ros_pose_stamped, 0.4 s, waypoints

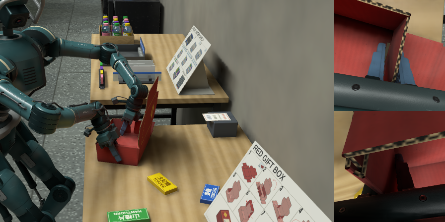R 491 -110 811, 47 -4 -88, 4 100 -2, 19. L 448 130 798, -35 -2 -94, -3 100 -1, 14. Base. Camera 842 -1582 1682, -11 91 -41, 99 13 4
right_pose: {position: {x: 0.4911, y: -0.1102, z: 0.8108}, orientation: {x: 0.017, y: 0.969, z: -0.014, w: 0.244}}
right_gripper: {position: 0.0187}
left_pose: {position: {x: 0.4479, y: 0.1303, z: 0.7977}, orientation: {x: 0.014, y: -0.984, z: 0.009, w: 0.177}}
left_gripper: {position: 0.0141}
base: {forward: 0.0000, left: 0.0000, turn_left: 0.000}

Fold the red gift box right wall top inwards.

right_pose: {position: {x: 0.4909, y: -0.1112, z: 0.8088}, orientation: {x: 0.017, y: 0.968, z: -0.015, w: 0.249}}
right_gripper: {position: 0.0000}
left_pose: {position: {x: 0.4475, y: 0.1303, z: 0.7954}, orientation: {x: 0.013, y: -0.983, z: 0.009, w: 0.180}}
left_gripper: {position: 0.0142}
base: {forward: 0.0000, left: -0.0001, turn_left: 0.000}
